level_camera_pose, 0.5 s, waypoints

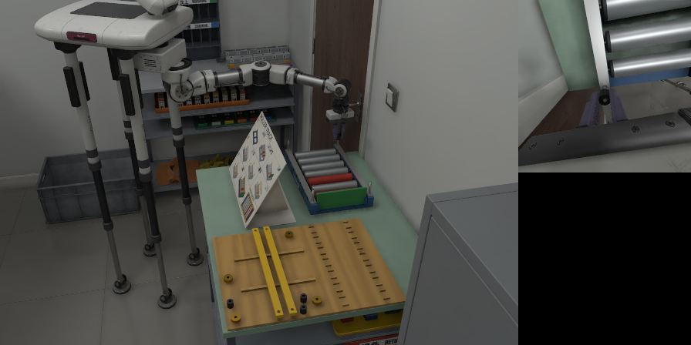R 328 1065 1947, -1 100 -1, -96 -1 -27, 19. Base. Camera 1169, -1 54 84, 100 2 0
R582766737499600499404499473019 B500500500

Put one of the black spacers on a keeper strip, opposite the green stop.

R582772737499600499404499473010
